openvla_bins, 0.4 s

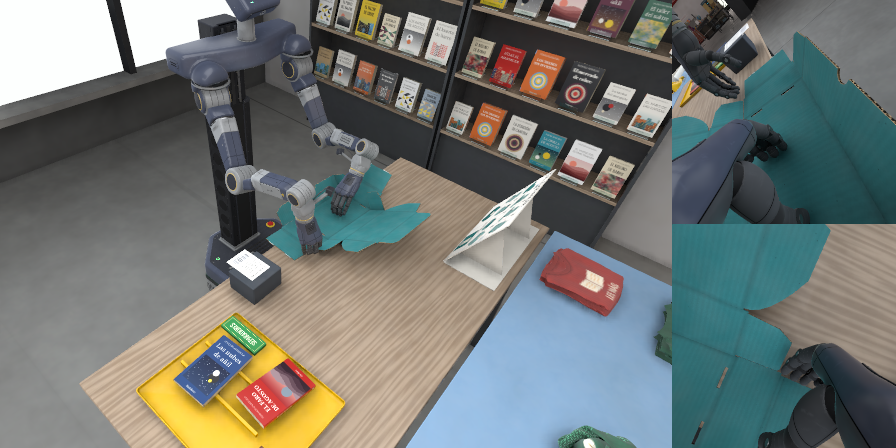R -96 40 1506, -28 18 94, 48 88 -2, 73, tips 15 3 124, 21 91 126, 4 91 125, -12 91 122, -27 93 108. L 22 -71 1705, -7 76 65, 59 -49 64, 73, tips 15 -3 124, 21 -91 125, 4 -89 125, -12 -92 122, -28 -93 108. Base. Camera 1088, 7 -75 -66

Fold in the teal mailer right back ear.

145 153 111 129 143 162 194 128 128 128 128 128 128 128 128 128 128 128 128 128 128 128 128 128 128 128 128 128 200 128 128 128 128 128 128 128 127 127 128 128 128 128 128 128 128 128 128
